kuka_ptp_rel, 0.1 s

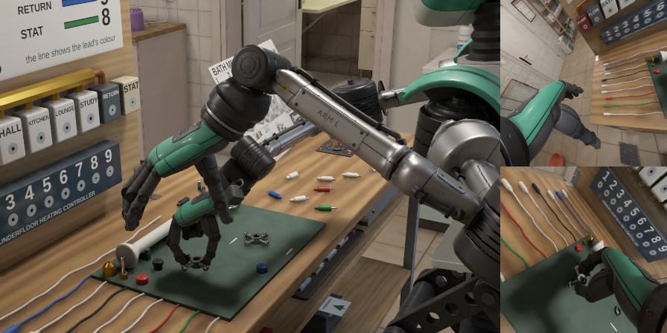R joints 80 -12 -90 71 40 -71 67, 464 245 46, 0 0 -100, 92 39 0, 23, tips 15 27 124, 23 66 125, 6 66 125, -9 40 60, -21 39 54. L joints 101 121 -68 129 83 -82 36, 312 494 273, 1 0 -100, -88 -47 -1, 96, tips 15 12 123, 21 -106 124, 4 -106 125, -13 -107 122, -28 -104 102. Torso joints 268. Base. Camera -152 1139 648, 46 -81 -36, -87 -49 0

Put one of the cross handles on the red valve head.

R: PTP_REL {A1 1.48, A2 0.25, A3 1.88, A4 1.14, A5 1.16, A6 -2.01, A7 -0.82}
R: GRIP(8.3)
R: SET_index({index_x 0.0, index_y -1.1, index_z 0.0})
R: SET_little({little_x -0.3, little_y 1.1, little_z -0.5})
